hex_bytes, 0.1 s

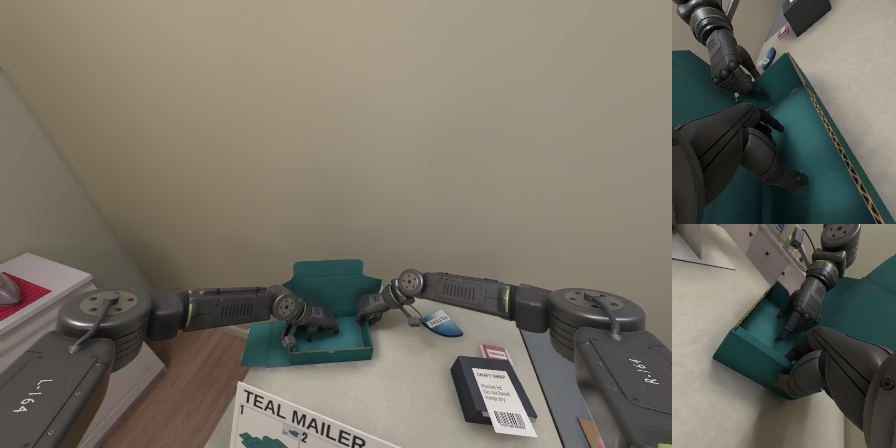R 85 604 379, -11 99 1, -99 -11 5, 1, tips 12 30 104, 14 48 103, 5 39 51, -8 36 47, -19 35 43. L -37 627 357, 1 100 1, -96 1 -27, 45, tips 13 0 104, 13 -79 105, 5 -37 62, -8 -33 56, -18 -33 50. Base. Camera 1449, 0 56 83, 100 0 0

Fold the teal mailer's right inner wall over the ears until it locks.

8068007FC800800800FF08008008008008008008008008008008008008008008008157F67FA8A17F17B6714800800800800800800800800800800800800800800800800800800
